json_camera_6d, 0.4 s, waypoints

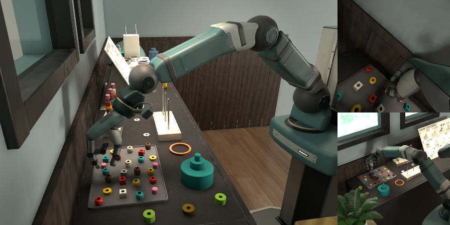R -163 129 697, 3 96 29, -97 10 -23, 10, tips 15 29 124, 16 65 125, 6 44 74. Base. Camera 454, 0 -92 -39
{"arm": {"position": [-0.163, 0.129, 0.697], "rotation": [0.248, 0.279, -0.928, -0.968, 0.098, -0.230], "gripper": 0.010, "thumb": [0.015, 0.029, 0.124], "index": [0.016, 0.065, 0.125], "middle": [0.006, 0.044, 0.074]}, "base": [0.000, 0.000, 0.000]}

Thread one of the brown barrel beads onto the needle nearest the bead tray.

{"arm": {"position": [-0.163, 0.146, 0.703], "rotation": [0.247, 0.280, -0.928, -0.969, 0.095, -0.229], "gripper": 0.012, "thumb": [0.015, 0.028, 0.124], "index": [0.016, 0.066, 0.125], "middle": [0.006, 0.044, 0.075]}, "base": [0.000, 0.000, 0.000]}
